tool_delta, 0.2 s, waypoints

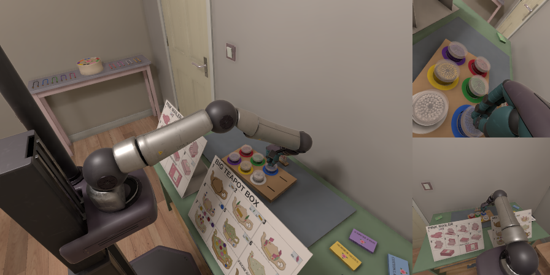R 253 742 712, 0 100 1, -40 0 92, 0, tips 16 43 124, 23 50 125, 6 49 125, -10 43 56, -22 42 51. Base. Camera 816, -4 62 78, 100 7 0

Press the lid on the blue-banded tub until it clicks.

R501499507500500500500t501510496i499495498m499496497r499500501l500499500 B500500500
